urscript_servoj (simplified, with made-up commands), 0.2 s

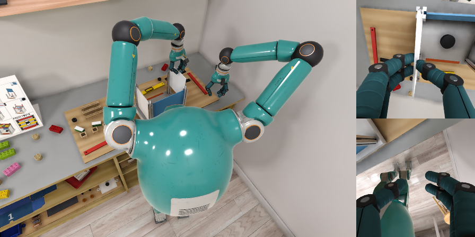R joints -21 141 36 129 128 -62 145, 299 -242 254, 0 1 -100, -6 -100 -1, 31, tips 0 -25 145, 12 23 147, -12 23 147. L joints 141 24 -123 79 -28 60 165, 451 -67 295, 4 -11 -99, -39 91 -12, 0, tips 0 7 145, 12 -7 147, -12 -7 146. Torso joints 488. Base. Camera -383 159 1001, 58 -18 -79, -20 -98 8
right: servoj([-0.3616, 2.4548, 0.6334, 2.2452, 2.2275, -1.0737, 2.5222])
right: rq_move(193)
right: set_thumb([0.000, -0.025, 0.145])
right: set_index([0.012, 0.023, 0.147])
right: set_middle([-0.012, 0.023, 0.147])
left: servoj([2.4655, 0.4224, -2.1422, 1.3806, -0.4956, 1.0422, 2.8850])
left: rq_move(255)
left: set_thumb([0.000, 0.007, 0.145])
left: set_index([0.012, -0.007, 0.147])
left: set_middle([-0.012, -0.007, 0.146])
set_torso([0.488])
set_base([0.000, 0.000, 0.0000])

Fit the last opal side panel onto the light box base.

right: set_thumb([0.000, -0.024, 0.145])
right: set_index([0.012, 0.023, 0.146])
right: set_middle([-0.012, 0.023, 0.146])
left: servoj([2.4298, 0.4001, -2.1641, 1.4203, -0.5164, 0.9584, 2.9013])
left: set_thumb([0.000, -0.013, 0.134])
left: set_index([0.012, 0.010, 0.138])
left: set_middle([-0.012, 0.007, 0.139])
set_base([0.000, 0.000, 0.0001])
